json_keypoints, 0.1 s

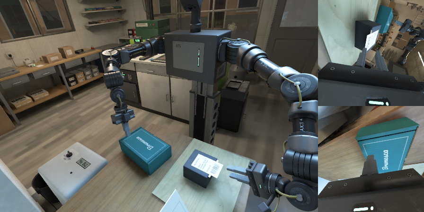R 614 -51 949, 14 29 -94, -99 6 -13, 0. L 508 453 945, -7 -91 -40, 3 -41 91, 26. Base. Camera 959 545 1500, -61 -60 -52, -67 74 -8
{"right": {"points": [596.4, -85.8, 1062.0, 623.5, -51.1, 949.9, 603.7, -49.9, 947.3]}, "left": {"points": [516.5, 562.2, 993.0, 509.1, 443.4, 965.4, 507.7, 462.0, 923.7]}, "base": [0.0, 0.0, 0.000]}

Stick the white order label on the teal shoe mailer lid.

{"right": {"points": [596.4, -86.0, 1061.9, 623.5, -51.3, 949.8, 603.7, -50.0, 947.2]}, "left": {"points": [518.5, 563.9, 980.8, 506.0, 445.0, 956.1, 507.6, 462.3, 913.9]}}
